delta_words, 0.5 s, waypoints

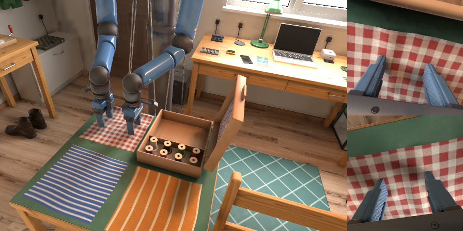R -258 667 788, 0 100 0, 27 0 96, 60. L -123 667 750, 0 100 0, -27 1 -96, 60. Base. Camera 1465, 5 62 79, 100 -8 0

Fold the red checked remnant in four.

R down 2 L down 7 B500500500
